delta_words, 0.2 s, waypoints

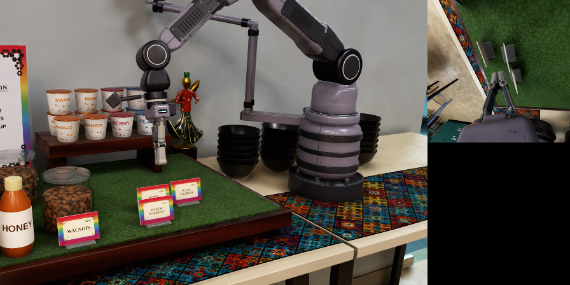R -94 276 958, 11 97 -21, -51 24 83, 0. Camera 1203, 1 25 97, 100 -4 0

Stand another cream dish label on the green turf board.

R left 4 down 11 cw 1 open 34
